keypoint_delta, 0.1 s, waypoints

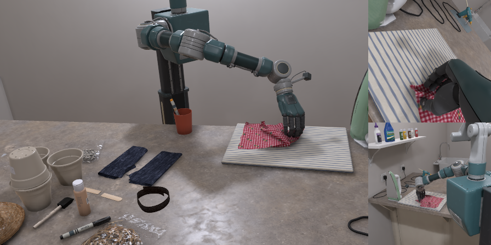R 337 619 1215, -1 100 0, 20 0 -98, 21, tips 14 26 125, 21 62 125, 4 62 125, -13 62 122, -28 64 109. Camera 1558, -4 41 91, 100 10 0

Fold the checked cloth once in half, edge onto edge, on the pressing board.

R499503500503499487498500514t501508500i500493500m500493500r500492500l501493500
